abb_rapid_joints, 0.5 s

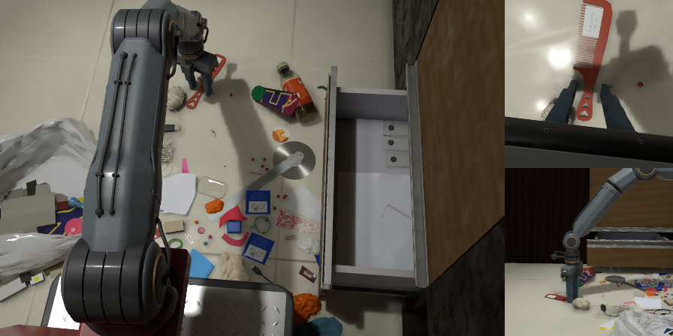R joints -4 81 61 0 39 26, 910 45 12, 0 0 -100, -37 -93 0, 44. Torso joints 81. Camera 28 -255 1321, 43 8 -90, 9 -99 -5
MoveAbsJ [-3.7,80.7,60.8,-0.3,38.8,25.9], vmax, fine, tool0;
g_MoveTo 44.0;
Set_torso [80.5];

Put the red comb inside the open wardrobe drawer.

MoveAbsJ [-3.7,80.7,60.7,-0.3,38.8,25.9], vmax, fine, tool0;
g_MoveTo 0.0;
